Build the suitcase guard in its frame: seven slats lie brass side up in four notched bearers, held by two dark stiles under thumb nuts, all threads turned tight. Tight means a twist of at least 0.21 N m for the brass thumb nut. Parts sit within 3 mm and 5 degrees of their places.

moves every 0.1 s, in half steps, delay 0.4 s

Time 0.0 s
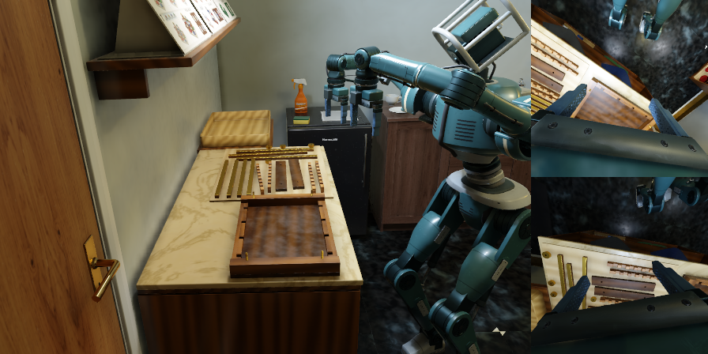C523 R561621672500600500538500407110e616577722 L570604577500600500538500407110e616562520

hold
B503502500
B512507498
B524514497
B536520495
B545525494
B551528494
B555530493
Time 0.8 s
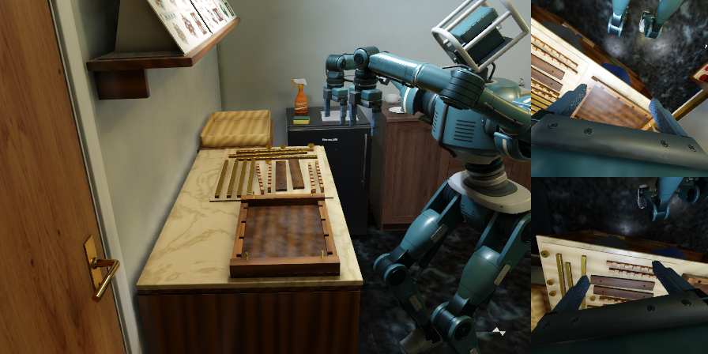C523 R559621670500600500538500407110e615577720 L568603575500600500537500407110e615562518

B555531493
B552529493
B546526494
B538521495
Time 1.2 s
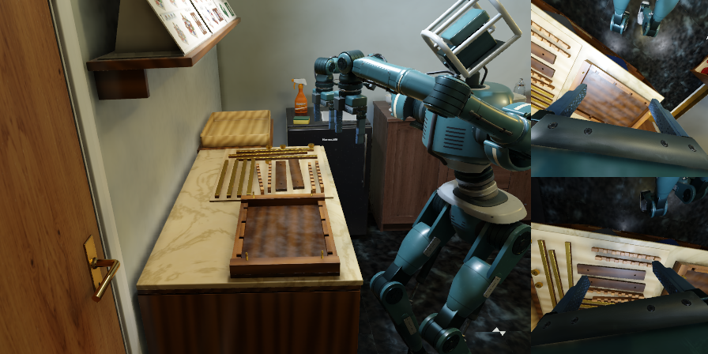C523 R546621654500600500536500407110e604577705 L553604559500600500536500407110e601562503

B528516497
B516509498
hold
hold
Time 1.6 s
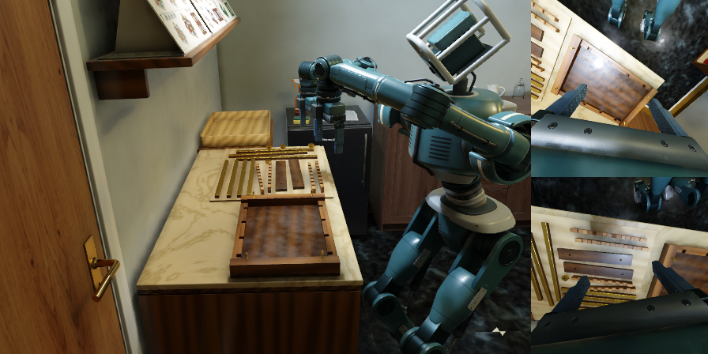C523 R531621637500600500534500406110e589577686 L536604542500600500534500406110e582562484

hold
hold
hold
hold
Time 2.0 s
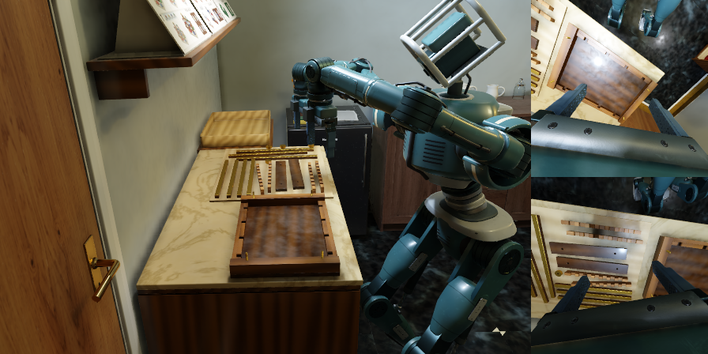C523 R527621632500600500534500406110e584577679 L532604537500600500534500406110e576562478

hold
R500500500500500500460 L510500475
R500500500500500500460 L518500448
R502500499500500500460 L524500434
R500500500500500500460 L525500431
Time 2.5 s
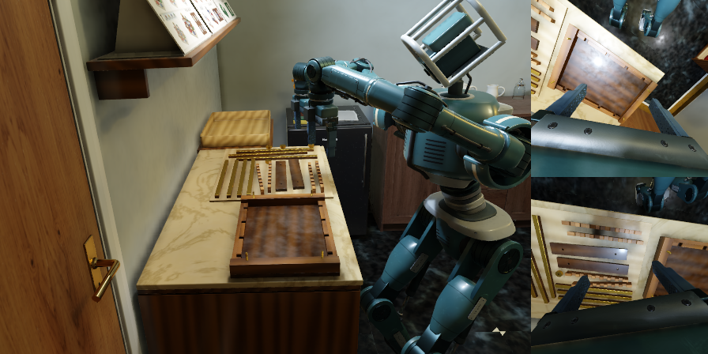C523 R528621633500600500534500406110e584577680 L532604538500600500534500406110e576562478

R500500500500500500460 L525500431
R500500500500500500460 L525500431
R500500500500500500460 L526500430
R500500500500500500465 L525500429e542504447
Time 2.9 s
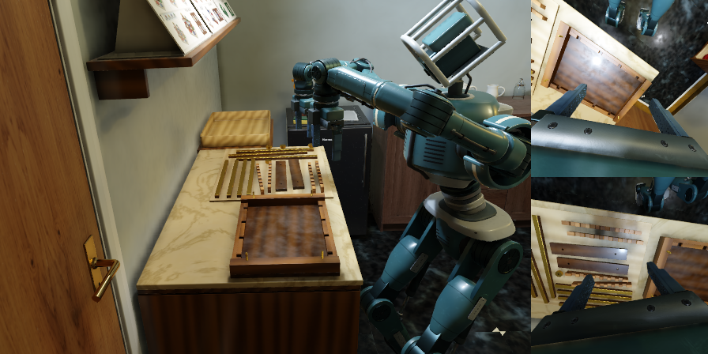C523 R528621632500600500534500406089e585577680 L535604529499600500534500406110e579563469

L525500431
L525500431
L526500430
L525500429
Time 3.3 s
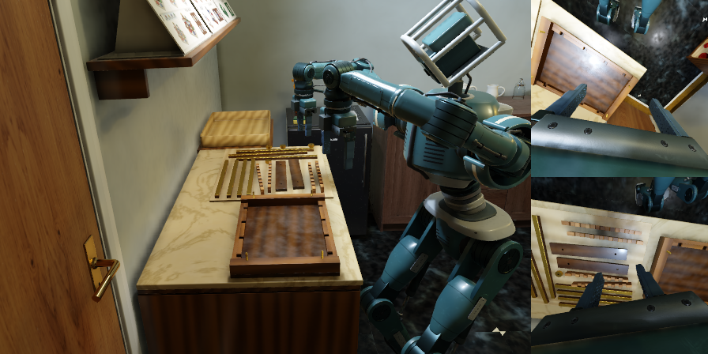C523 R528621633500600500534500406053e585577680 L540604514499600500534500406110e586565456

L525500431
L525500431e547512462
L525500431e549510466
L526500430
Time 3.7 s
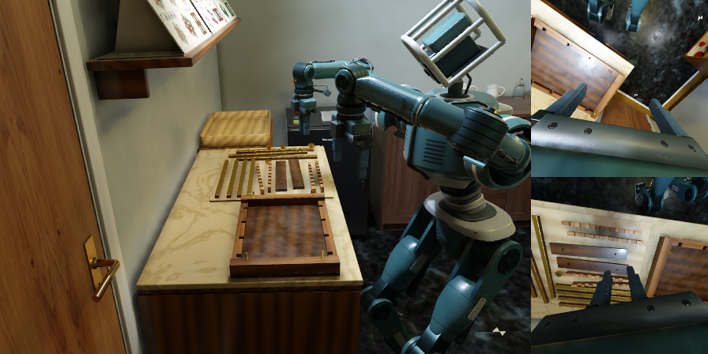C523 R528621633500600500534500406027e585577680 L546604499499600500533500406110e596567445

L526500430
L524500430
L524500430e552504478
L525500431e553498482
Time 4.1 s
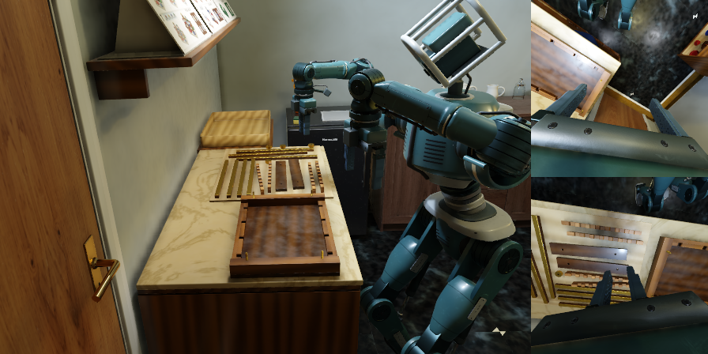C523 R528621632500600500534500406027e585577680 L551604484499600500534500406110e606570436

L523498437e547506484
L520500446e535512487
L511500466
L504500488499500498500
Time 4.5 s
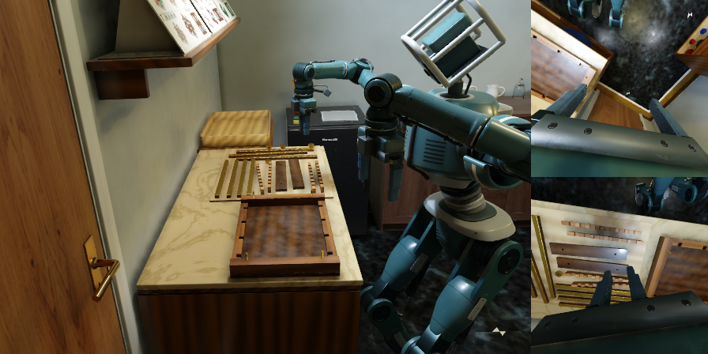C523 R528621632500600500534500406027e585577680 L556604469500600500533500406110e617573430

hold
hold
hold
hold
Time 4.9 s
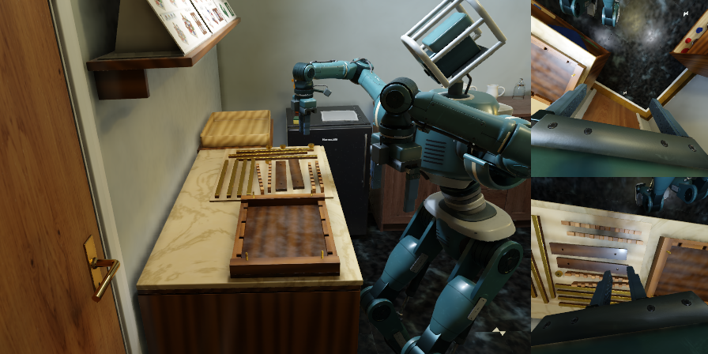C523 R528621632500600500534500406027e585577680 L560604458499600500533500406110e625575428

R501500502500498500500
R501504504503494501500
R504508509503488501500
R506514513503482501500e512502504
R509516518503476501500e516508506
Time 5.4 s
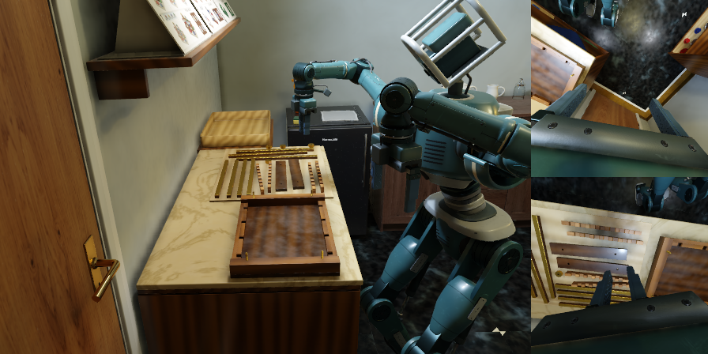C523 R528621633500600500534500406027e585577680 L560604457500600500533500406110e624575428

R511520521504470499500e519510507
R515526523504466499500e520512506
R517530522504462499500e524516508
R520532523504458499500e527518509
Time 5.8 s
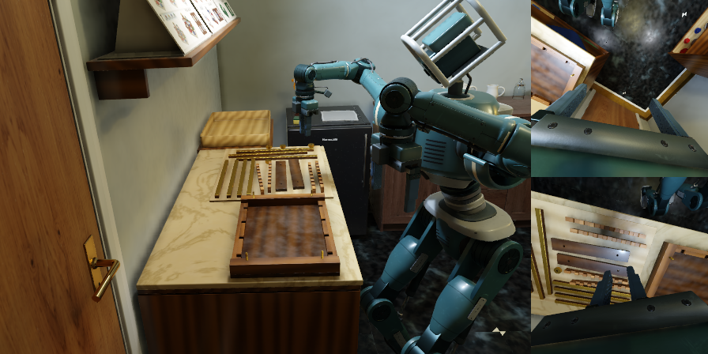C523 R529623635499600502543502410027e586577680 L560604458500600500533500406110e624575428

R521536522503454498500e527520509
R523538516502452496500e524524508
R522540512501452497500e523526506
R523538506498452497500e523530506
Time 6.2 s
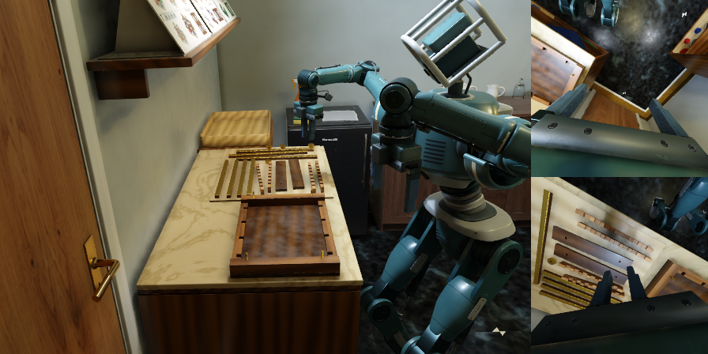C523 R532629640499600505566504425027e591580682 L560604457500600500533500406110e624575428

R523538502498452497500e520530506
R521536499498456497500e518528505
R518534495496460498500e514530503
R515530493497464499500e515530505
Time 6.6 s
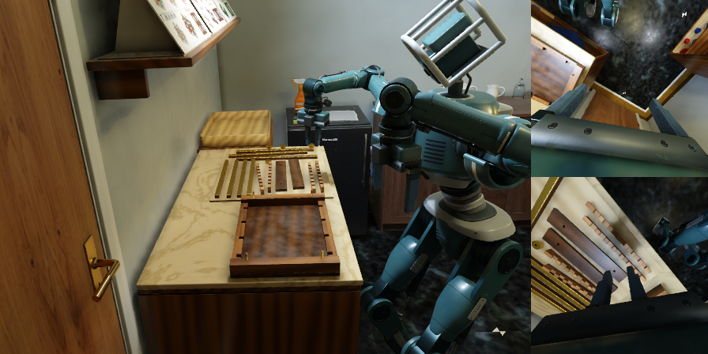C523 R537638643499600505588503452027e597585684 L560604457500600500534500406110e624575428

R512524492497468499500e512524504
R512518492497474499500e507516500
R507512493497482499500e506512501
R504508495
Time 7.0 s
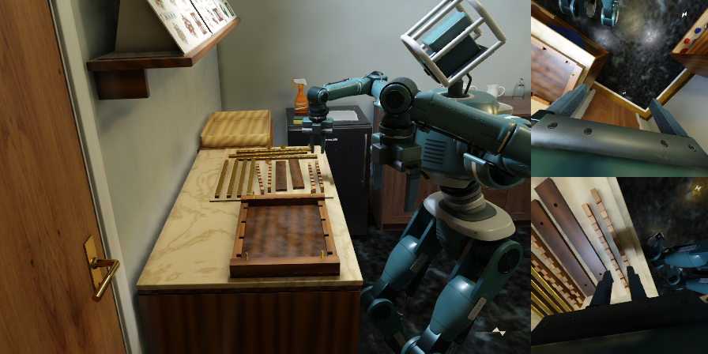C523 R541645642500600502598501482027e601591685 L560604457500600500533500406110e624574428

hold
R500500500500500500500
hold
hold
